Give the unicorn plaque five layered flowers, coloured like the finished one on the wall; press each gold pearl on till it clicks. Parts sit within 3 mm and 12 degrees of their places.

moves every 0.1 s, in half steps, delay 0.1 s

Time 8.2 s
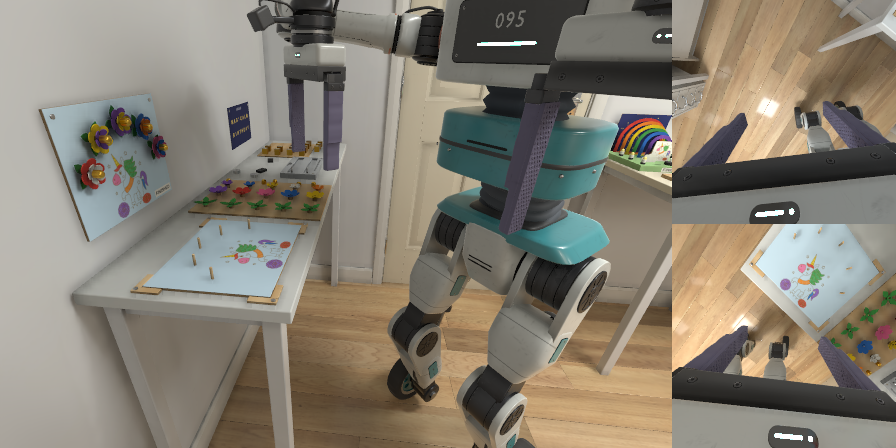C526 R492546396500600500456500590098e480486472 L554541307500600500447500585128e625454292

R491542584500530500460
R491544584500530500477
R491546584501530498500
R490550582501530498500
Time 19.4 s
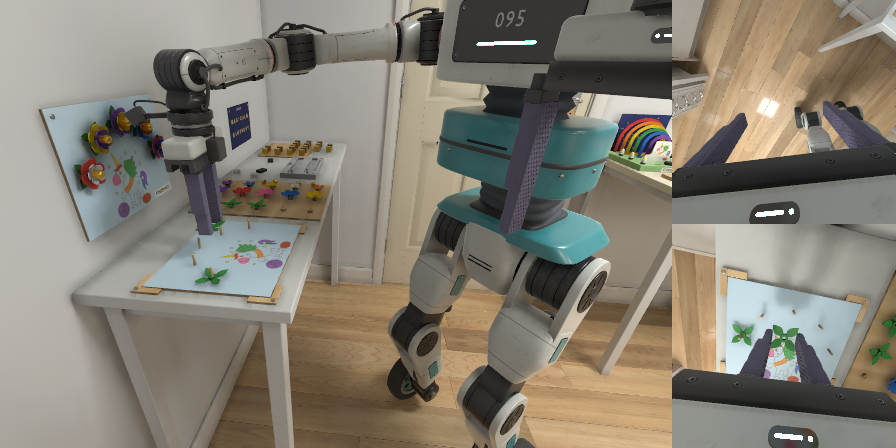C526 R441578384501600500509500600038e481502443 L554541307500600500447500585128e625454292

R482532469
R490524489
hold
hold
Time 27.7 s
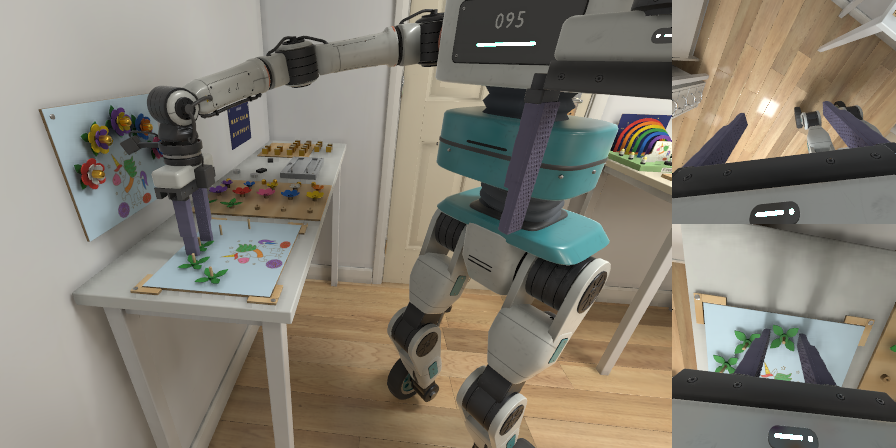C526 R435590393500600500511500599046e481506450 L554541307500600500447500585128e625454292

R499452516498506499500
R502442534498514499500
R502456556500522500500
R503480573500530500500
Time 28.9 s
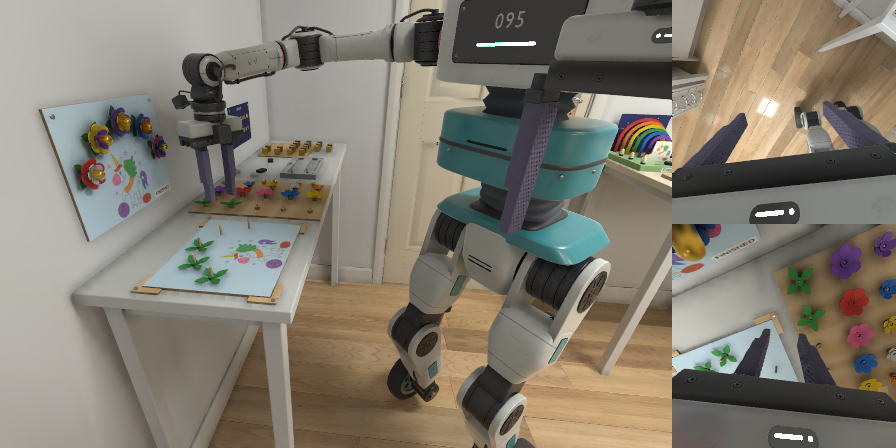C526 R436578433500600500564500577046e485499491 L554541307500600500447500585128e625454292

R503524552500516500500
R502526527
R501516510
hold
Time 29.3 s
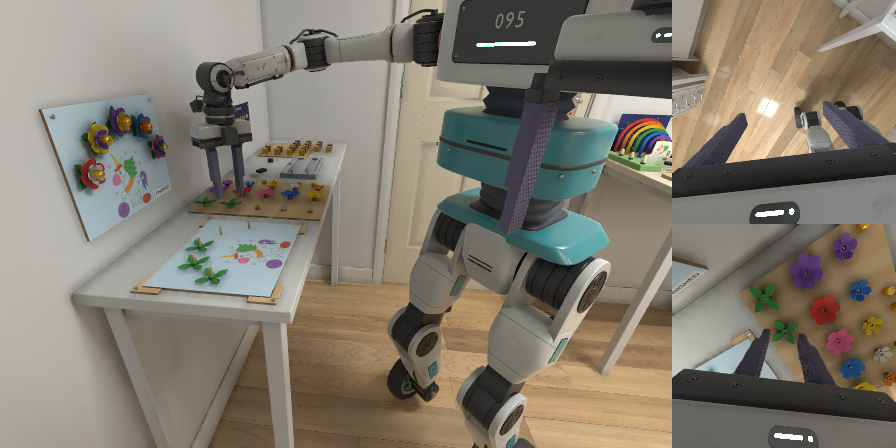C526 R437583443500600500571500571046e488500496 L554541307500600500447500585128e625454292

hold
hold
hold
R498514499
R498528499
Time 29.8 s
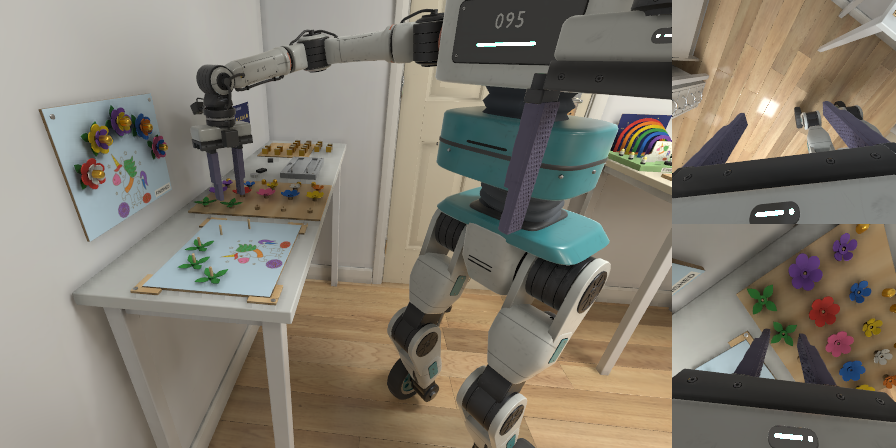C526 R436584443500600500571500571046e488501496 L554541307500600500447500585128e625454292

R500528500
R502518501e498498496
R500508500
hold
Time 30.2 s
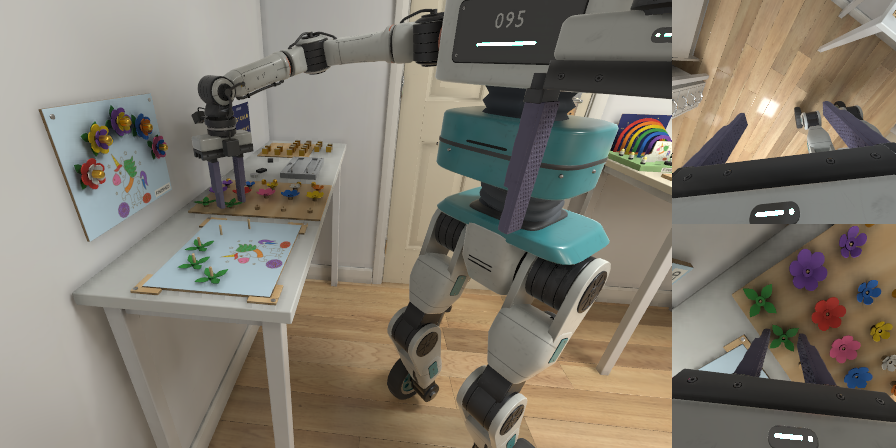C526 R436588443500600500571500571046e487501495 L554541307500600500447500585128e625454292

R500502500
R500502500500502500490
R500500500
hold
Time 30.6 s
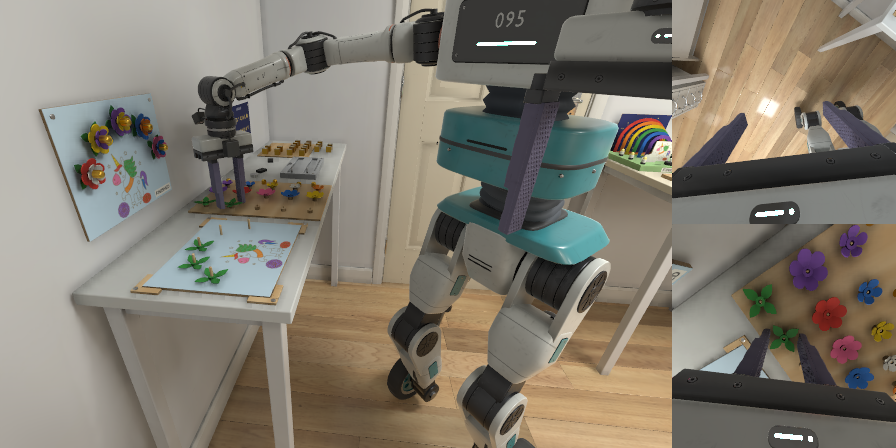C526 R436589443500600500571500570046e487501495 L554541307500600500447500585128e625454292

hold
hold
hold
R500498500
R500486500
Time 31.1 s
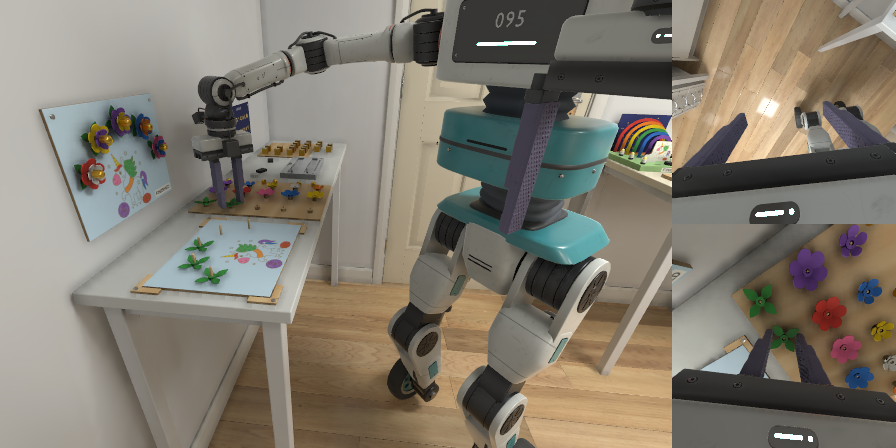C526 R436588443500600500571500570038e487501495 L554541307500600500447500585128e625454292

R499474497500498500500
R503464485500488500500
R505460470500478500500
R506468457501472498500
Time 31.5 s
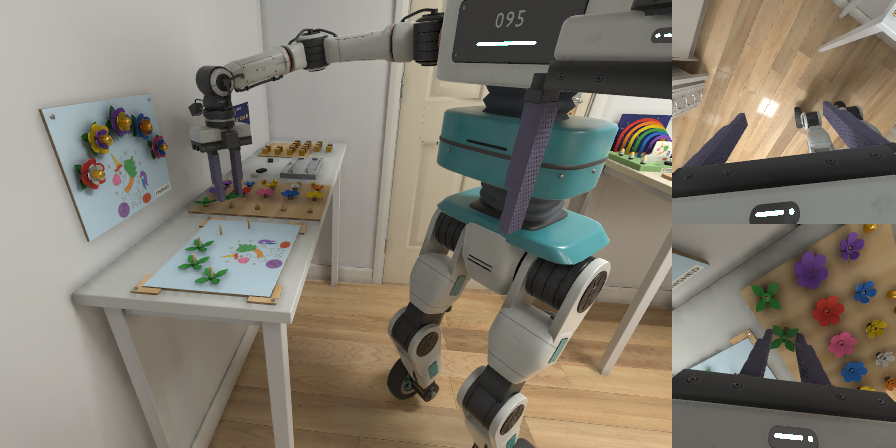C526 R437581440499600500565500576038e487499494 L554541307500600500447500585128e625454292

R506482449501470498500
R507492445500470500500
R507496445500468500500
R507498445500468500500
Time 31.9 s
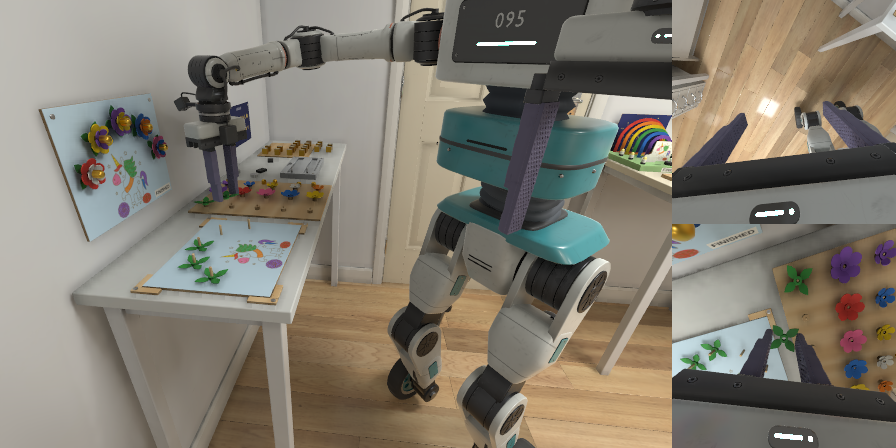C526 R438579430500600500548500588038e484499489 L554541307500600500447500585128e625454292

R507500445500468500500
R507502445498468499500
R507502445497470501500
R507508445499472502500
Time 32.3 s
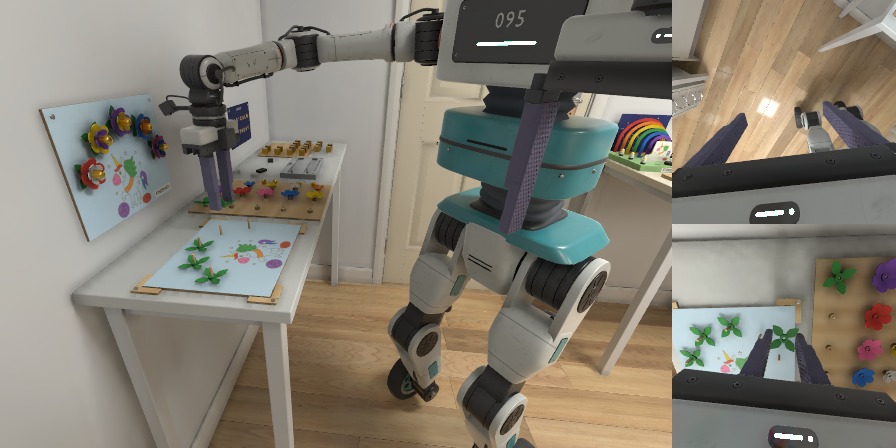C526 R440579418500600500525500597038e482499480 L554541307500600500447500585128e625454292

R506512447500476500500
R504518460500486500500
R502520478
R501514491
